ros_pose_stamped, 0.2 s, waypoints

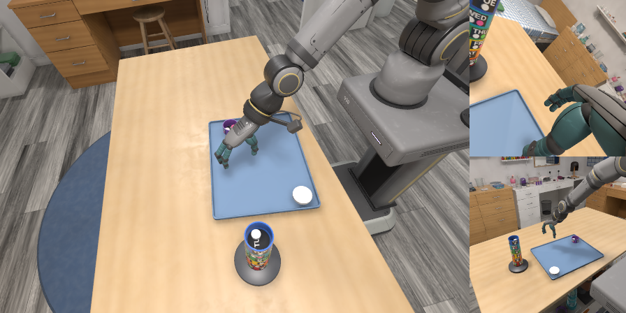R 537 106 138, 0 0 -100, 98 17 0, 64, tips 12 1 105, 20 78 106, 6 77 105. Base. Camera 597 437 606, -8 -58 -81, -97 23 -6
pose: {position: {x: 0.5370, y: 0.1056, z: 0.1377}, orientation: {x: -0.643, y: -0.766, z: -0.002, w: 0.000}}
gripper: {position: 0.0643}
thumb: {thumb_x: 0.0125, thumb_y: 0.0005, thumb_z: 0.1047}
index: {index_x: 0.0198, index_y: 0.0776, index_z: 0.1055}
middle: {middle_x: 0.0056, middle_y: 0.0772, middle_z: 0.1052}
base: {forward: 0.0000, left: 0.0000, turn_left: 0.000}

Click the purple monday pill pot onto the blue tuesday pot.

pose: {position: {x: 0.5316, y: 0.0362, z: 0.1117}, orientation: {x: -0.657, y: -0.754, z: -0.002, w: -0.001}}
gripper: {position: 0.0640}
thumb: {thumb_x: 0.0126, thumb_y: 0.0008, thumb_z: 0.1047}
index: {index_x: 0.0198, index_y: 0.0777, index_z: 0.1055}
middle: {middle_x: 0.0055, middle_y: 0.0778, middle_z: 0.1052}
base: {forward: -0.0002, left: 0.0002, turn_left: 0.000}
